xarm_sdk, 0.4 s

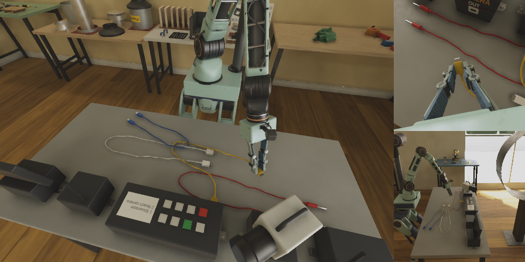R 446 260 870, 28 23 -93, 61 -79 -1, 20. Base. Camera 828 125 1398, -68 -15 -72, -22 98 0
arm.set_servo_cartesian([446.3, 260.2, 869.7, -179.3, -21.6, 37.6])
arm.set_gripper_position(123)
base.move(0.0, 0.0, 0.0)

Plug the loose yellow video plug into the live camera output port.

arm.set_servo_cartesian([526.2, 290.7, 852.8, -179.9, -22.1, 3.9])
arm.set_gripper_position(0)
base.move(-0.1, 0.0, 0.0)
